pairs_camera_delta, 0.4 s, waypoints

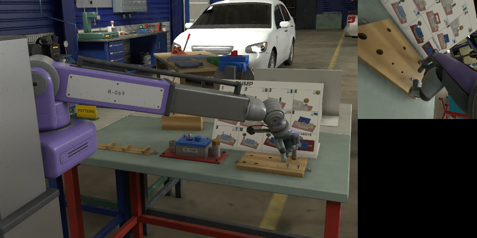R 377 142 1387, 27 95 16, 41 -26 87, 8, tips 18 29 104, 18 67 105, 6 36 87, -9 31 78, -19 33 70. Base. Camera 563, -3 -96 -27

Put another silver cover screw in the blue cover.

position x=+8 y=+10 z=-1 rotation rx=-0.5 ry=+1.1 rz=+0.4 thumb thumb_x=+1 thumb_y=+1 thumb_z=+0 index index_x=+0 index_y=+0 index_z=+0 middle middle_x=+0 middle_y=+0 middle_z=+0 ring ring_x=+0 ring_y=+0 ring_z=+0 little little_x=+0 little_y=+0 little_z=+0 | base forward=+0 left=+0 turn_left=+0.0
